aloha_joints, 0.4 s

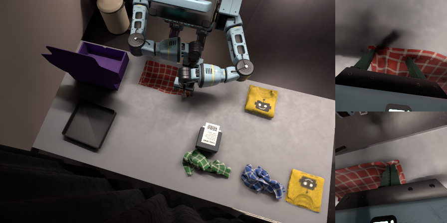R joints 128 -8 -90 98 -93 91 -75, 381 128 838, 12 1 -99, -1 100 1, 3. L joints 118 31 -84 104 86 -94 -107, 502 114 814, 0 0 -100, 0 -100 0, 86. Torso joints 292. Base. Camera 1040 232 2142, -28 -12 -95, -29 96 -4
[2.068, 0.541, -1.460, 1.815, 1.504, -1.647, -1.872, 0.78, 2.228, -0.134, -1.565, 1.703, -1.631, 1.585, -1.313, 0.02, 0.292, 0.000, 0.000, 0.000]

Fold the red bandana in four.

[2.061, 0.546, -1.459, 1.815, 1.505, -1.638, -1.875, 0.78, 2.227, -0.104, -1.564, 1.737, -1.630, 1.585, -1.310, 0.05, 0.292, 0.000, 0.000, 0.000]
